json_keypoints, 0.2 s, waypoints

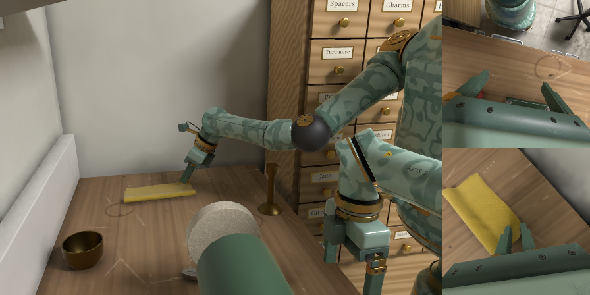R 576 -472 27, 43 -23 -87, -43 -90 2, 19. L 377 125 85, 0 0 -100, 0 100 0, 110. Camera 683 572 484, -20 -92 -33, -98 21 0
{"right": {"points": [524.0, -444.2, 131.8, 584.6, -454.3, 26.9, 567.7, -489.3, 27.7]}, "left": {"points": [376.6, 125.1, 204.9, 376.6, 190.1, 84.9, 376.5, 60.1, 84.9]}}

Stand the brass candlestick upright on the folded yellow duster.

{"right": {"points": [523.2, -443.5, 149.5, 584.7, -449.1, 43.8, 564.6, -493.7, 45.8]}, "left": {"points": [376.4, 125.2, 204.9, 376.4, 190.2, 84.9, 376.3, 60.2, 84.9]}}
